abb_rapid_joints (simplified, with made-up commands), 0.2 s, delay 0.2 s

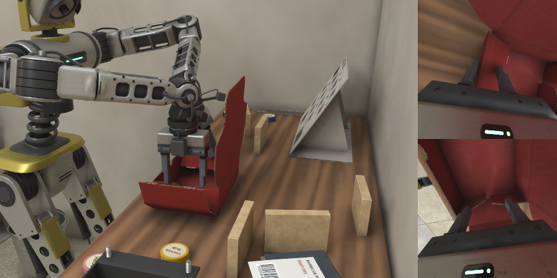R joints 98 33 -107 83 98 -77 -47, 512 -167 82, 1 1 -100, 100 9 1, 76. L joints 103 22 -118 102 68 -58 98, 505 56 70, 46 -6 -89, 10 -99 12, 42. Torso joints 423. Base. Camera 869 -1007 515, -31 89 -34, 94 33 0
T_ROB_R: MoveAbsJ [97.9,32.6,-107.3,82.7,98.4,-77.4,-46.8], v10, fine, tool0;
T_ROB_R: g_MoveTo 76.1;
T_ROB_L: MoveAbsJ [103.2,21.9,-118.0,102.3,67.8,-58.4,97.6], v10, fine, tool0;
T_ROB_L: g_MoveTo 42.2;
Set_torso [422.7];
Set_base [0.0,0.0,0.0];

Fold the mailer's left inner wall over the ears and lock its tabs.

T_ROB_R: MoveAbsJ [96.2,32.2,-108.0,81.5,98.1,-76.5,-47.6], v50, fine, tool0;
T_ROB_R: g_MoveTo 77.7;
T_ROB_L: MoveAbsJ [100.1,16.4,-121.4,98.2,63.6,-61.2,99.6], v150, fine, tool0;
T_ROB_L: g_MoveTo 32.3;
Set_base [0.0,0.1,0.0];
